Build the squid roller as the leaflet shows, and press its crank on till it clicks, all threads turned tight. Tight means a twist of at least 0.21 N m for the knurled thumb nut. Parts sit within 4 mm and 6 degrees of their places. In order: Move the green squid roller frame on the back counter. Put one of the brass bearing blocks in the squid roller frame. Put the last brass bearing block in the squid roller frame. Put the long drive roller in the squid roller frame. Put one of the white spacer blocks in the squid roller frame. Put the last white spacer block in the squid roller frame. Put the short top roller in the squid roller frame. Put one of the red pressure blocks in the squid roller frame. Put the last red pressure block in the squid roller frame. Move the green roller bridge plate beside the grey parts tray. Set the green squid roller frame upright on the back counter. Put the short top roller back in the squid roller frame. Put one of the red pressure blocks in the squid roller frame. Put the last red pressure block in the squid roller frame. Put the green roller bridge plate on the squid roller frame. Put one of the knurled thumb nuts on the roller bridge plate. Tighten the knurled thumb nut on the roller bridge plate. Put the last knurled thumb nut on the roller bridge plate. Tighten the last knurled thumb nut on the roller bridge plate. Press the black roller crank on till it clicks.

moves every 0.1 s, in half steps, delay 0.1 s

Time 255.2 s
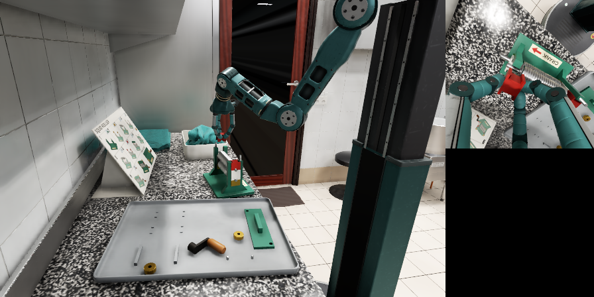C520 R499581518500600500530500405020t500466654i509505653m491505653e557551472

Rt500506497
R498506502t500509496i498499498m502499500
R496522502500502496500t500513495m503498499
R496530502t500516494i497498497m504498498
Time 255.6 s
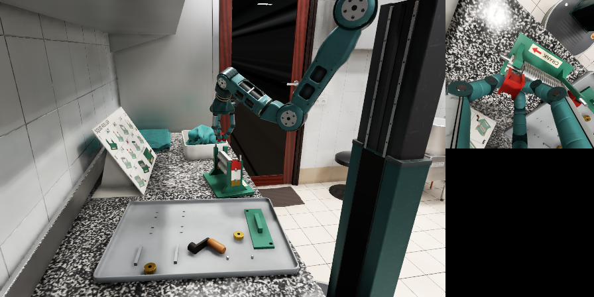C520 R499581518500600500530500405022t500465653i510506653m490506653e557551472

R498528502t500518494i496497497m505497497
R500524500
R502518500
R500518500
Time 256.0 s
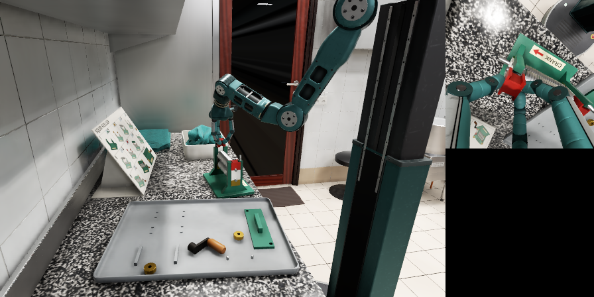C520 R499587519502600500529499404021t500466652i510506652m490506653e558551472

R500520500
R500522500
R500520500
R502514500
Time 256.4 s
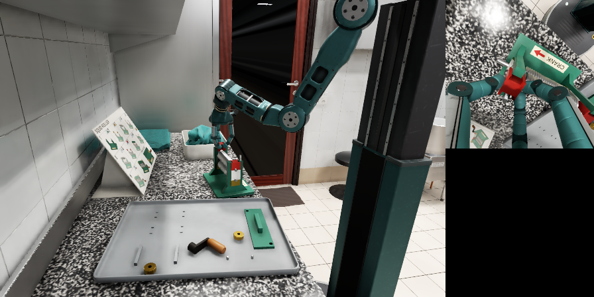C520 R499592519502600500529499404021t500466652i510506652m490506653e559552471

hold
hold
hold
hold
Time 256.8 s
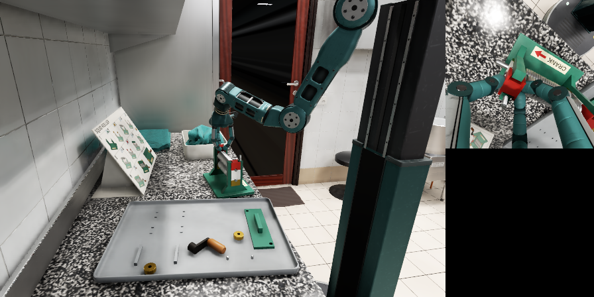C520 R499594519502600500529500404021t500466652i510506652m490506653e559552471

hold
hold
R502498502
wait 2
R500498500t500492500i502501500m498501500
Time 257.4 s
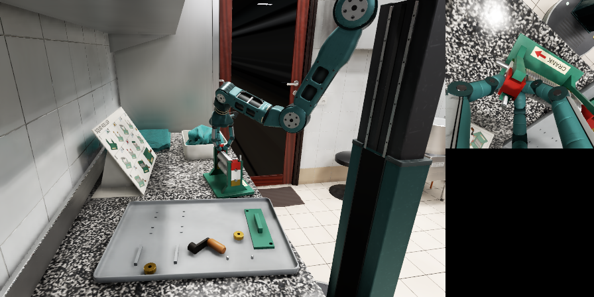C520 R499594519502600500529499404021t500466652i510506652m490506653e559552471

Rt500485500i503502500m497502500
Rt500479499i505503500m495503500
Rt500489499
R500500500500500498500t500502500i501501500m498501500
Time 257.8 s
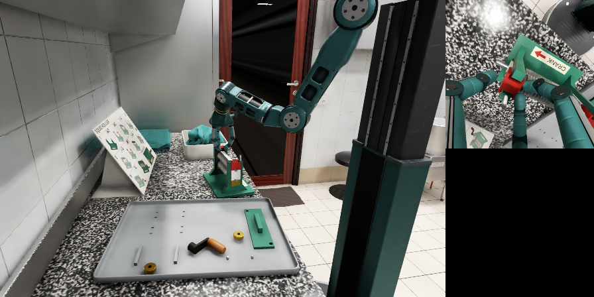C520 R499593519502600500529500404037t500450652i513508652m487508653e559552471

R500502500t500509501i499499500m501499500
Rt500508501i498499500m502499500
Rm502499500
hold
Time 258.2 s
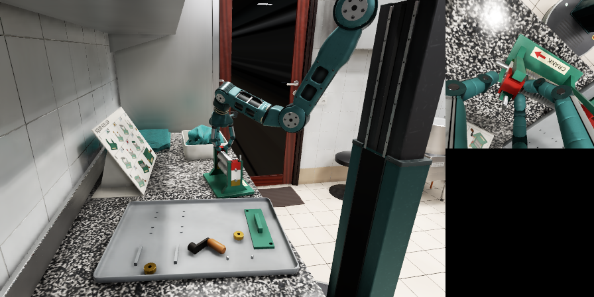C520 R499594519503600500529499404033t500457653i513508652m487508653e559552471

hold
R500484496500502502500
R497468490498506504500
R495462482496510508500
R495464474495514514500
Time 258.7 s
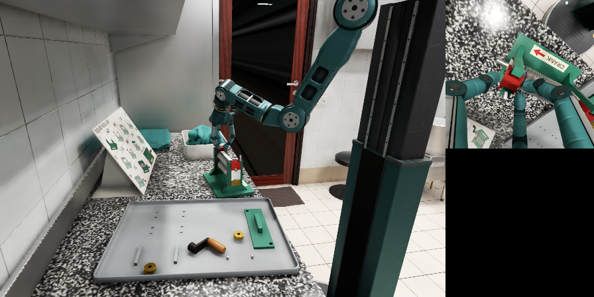C520 R499590518501600500527499404031t500458653i513507652m487507653e559552471

R494466462491522520500
R492468454487530525500
R489470448484536531500
R489470444482542535500
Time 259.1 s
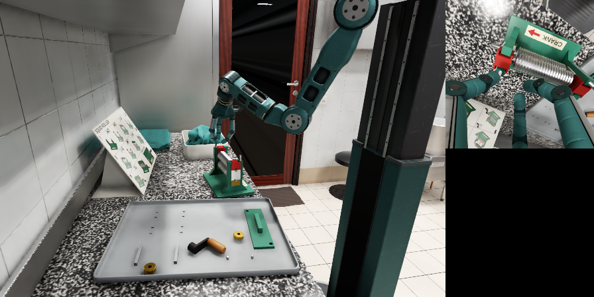C520 R497583510486599495512496401031t500458653i513507652m487507653e561553469

R493468444480546537500
R497470446480546537500
R501470452478546535500
R504472458476546535500
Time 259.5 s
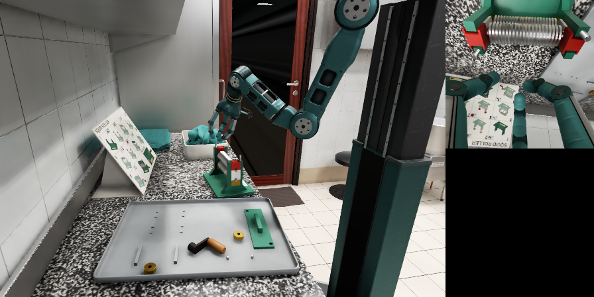C520 R494576498457590491482482403031t500458653i513507652m487507653e567556464

R510476463476548535500
R514478467476548533500
R521480473478548531500
R525480479478546531500
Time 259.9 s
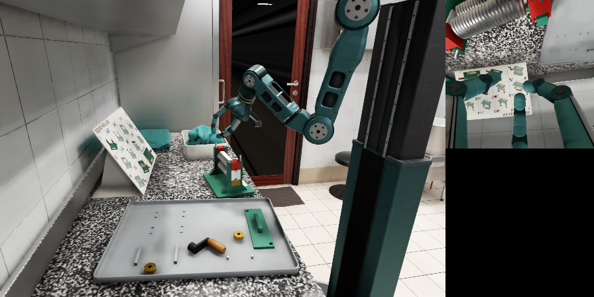C520 R496570490433574497457458420031t500458653i513507652m487507653e577558459

R525482487479540527500
R524484491481536521500
R522488495485530517500
R520490497489524513500
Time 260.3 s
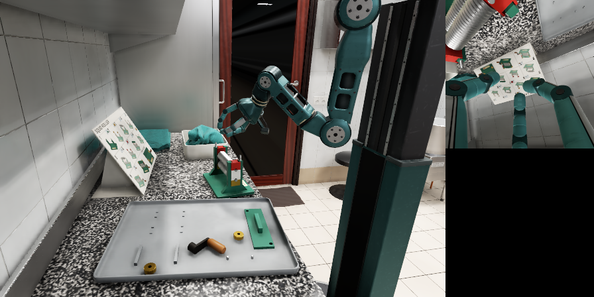C520 R501565487421560510446438443031t500458653i513507652m487507653e588559455

R516492497491518511500
R514494497492514508500
R508498500496508504500
hold
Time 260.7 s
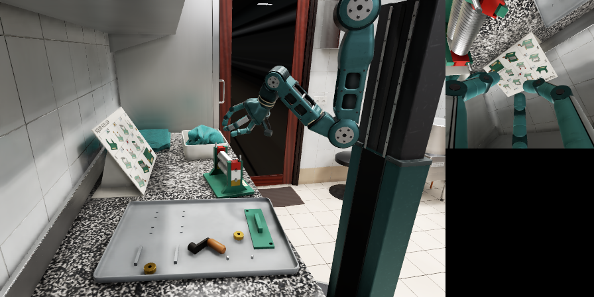C520 R504564486418554518444430456031t500458653i513507652m487507653e593559454

hold
hold
hold
hold
hold
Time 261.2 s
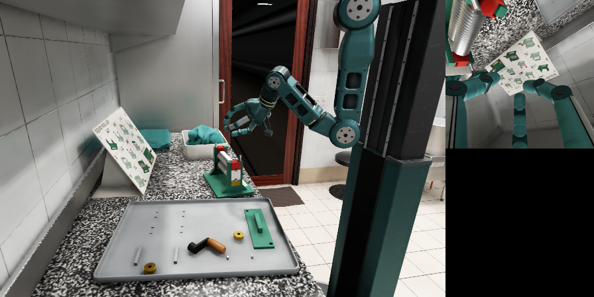C520 R505563486418554519444429457031t500458653i513507652m487507653e594559454

hold
R498500500 B496500500
B486500500
B477500500
B477500500
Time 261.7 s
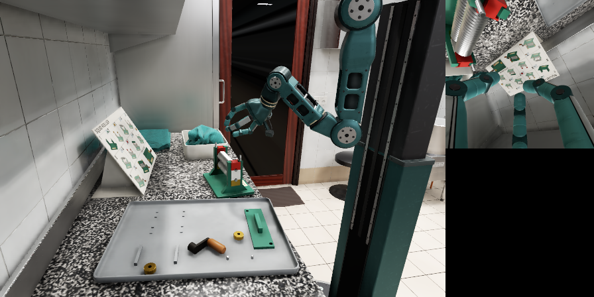C520 R507564487418554519444430457031t500458653i513507652m487507653e596559454

hold
B497500497
B501500491
B501500483
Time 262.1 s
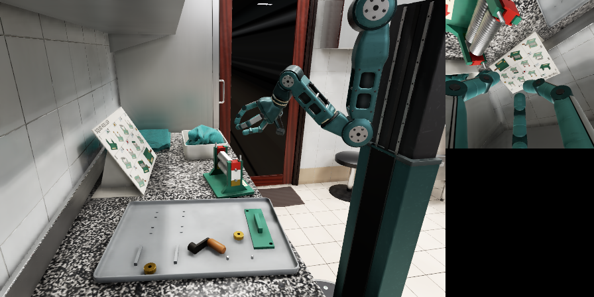C520 R515563488418553519444429457031t500458653i513507652m487507653e602559455

B501500476
B500500470
R512496503 B500500463
B500500457
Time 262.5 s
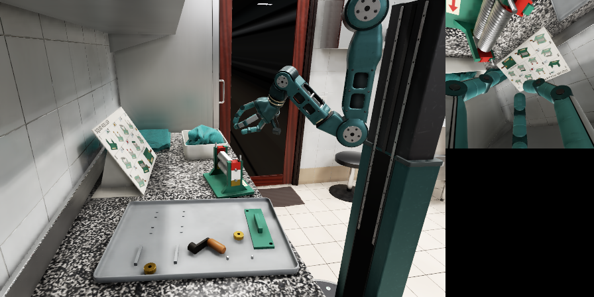C520 R515563496420554525441429462031t500458653i513507652m487507653e601559456

B500500452
B500500447
B500500442
B500500437
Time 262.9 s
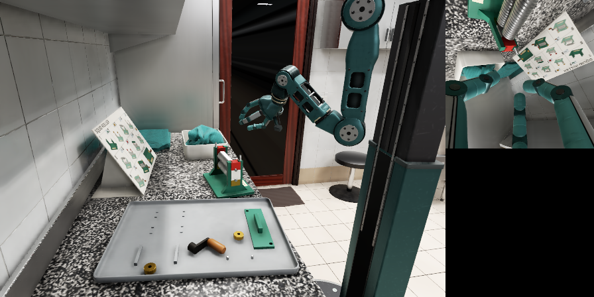C520 R521564511424554537435429471031t500458653i513507652m487507653e601559459

R506498502 B500500432
B500500428
B500500424
B500500422
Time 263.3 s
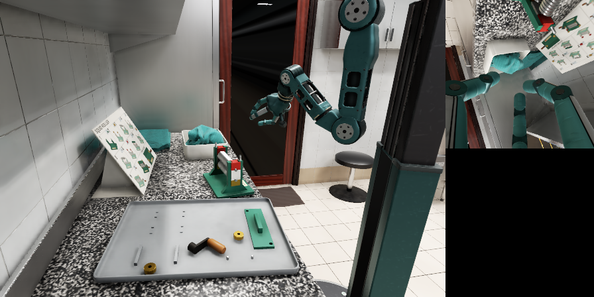C520 R535563530434554552431429485031t500458653i513507652m487507653e601559462

B500500420
B500500418
B500500416
B500500415
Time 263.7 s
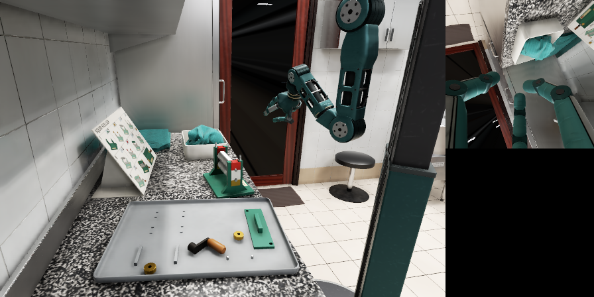C520 R554563548448554567429429502031t500458653i513507652m487507653e602559466

B500500414
R500500500 B500500416
B500500416
B500500417
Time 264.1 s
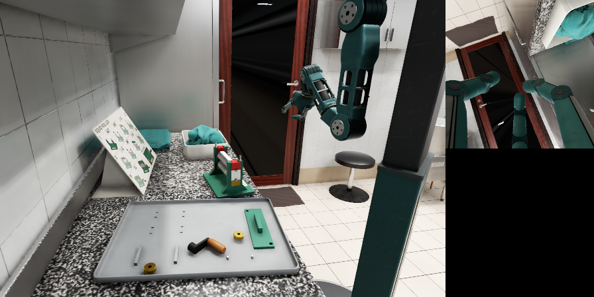C520 R579563561467554578432429520031t500458653i513507652m487507653e604559469

B500500419
B500500422
B500500425
B500500429
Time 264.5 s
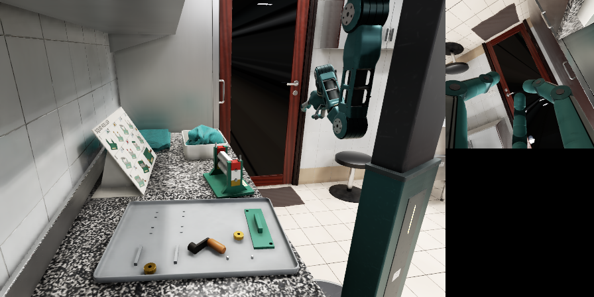C520 R602563567484554583438429534031t500458653i513507652m487507653e607559472

B500500433
B500500438
B500500442
R498500500 B500500447
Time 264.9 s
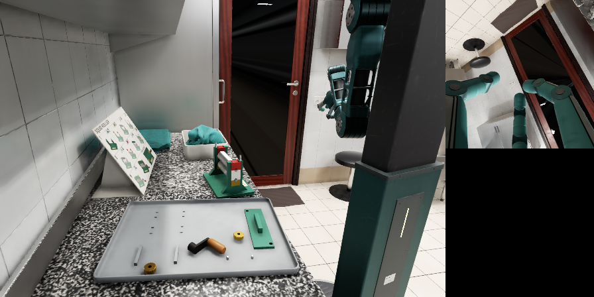C520 R626563568503554584448429547031t500458653i513507652m487507653e610559474

B500500453
B500500459
B500500465
B500500471
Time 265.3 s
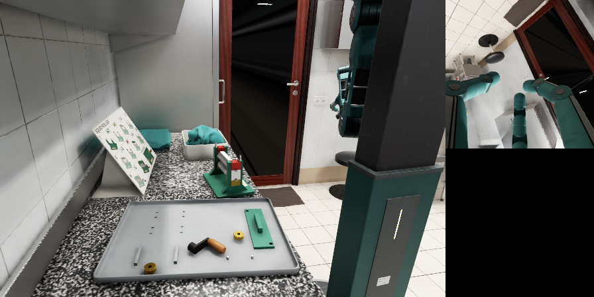C520 R641563565515554583455429554031t500458653i513507652m487507653e612559475

B500500477
B500500484
R498500500 B500500491
B498500497
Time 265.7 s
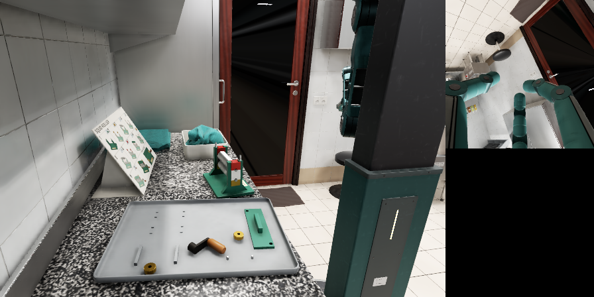C520 R647563564520554582458429557031t500458653i513507652m487507653e613559475

B491500500
B479500501
B467500501
B456500500
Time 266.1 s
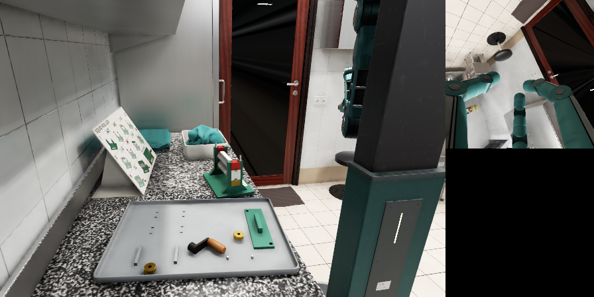C520 R648564559520554581458430557031t500458653i513507652m487507653e614559471

B447500500
B441500500
B437500500
R500500502 B435500500
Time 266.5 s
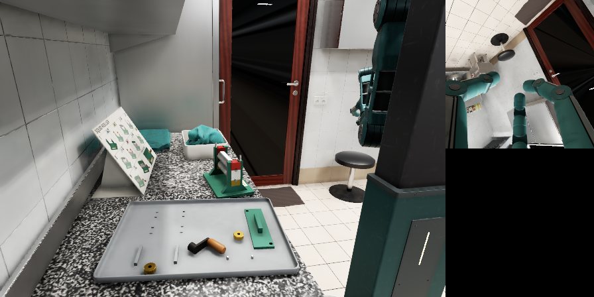C520 R652563535520554582458429557031t500458653i513507652m487507653e617559450

B435500500
B440500500
B445500500
B453500500
